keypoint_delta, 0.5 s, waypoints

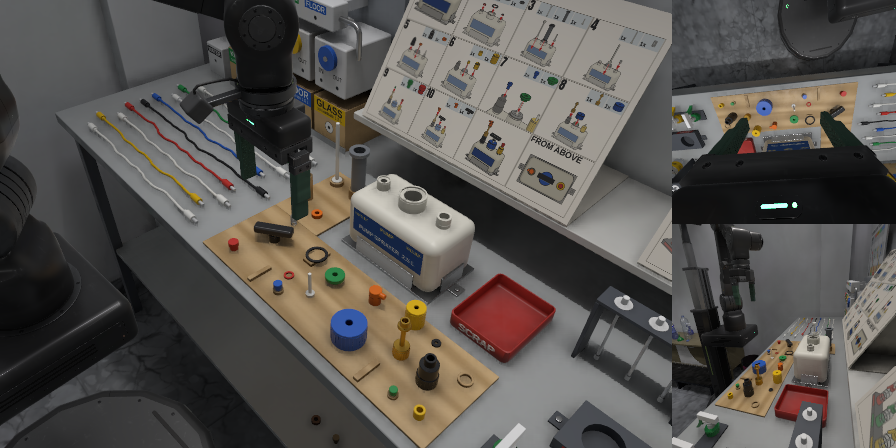R -77 439 590, 0 100 0, -65 0 76, 103. Base. Camera 1510, 1 65 76, 100 -1 0

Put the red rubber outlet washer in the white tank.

R508567592475501501523500502 B500500500
